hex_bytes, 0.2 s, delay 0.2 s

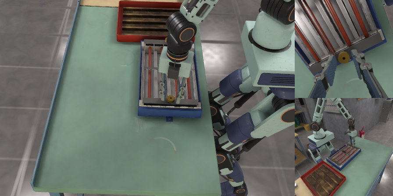R 115 861 772, 0 100 0, 97 0 -23, 38. Base. Camera 941, 3 75 66, 100 -4 0

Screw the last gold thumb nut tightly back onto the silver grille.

7FA8037FC8007FE276BA4800800800
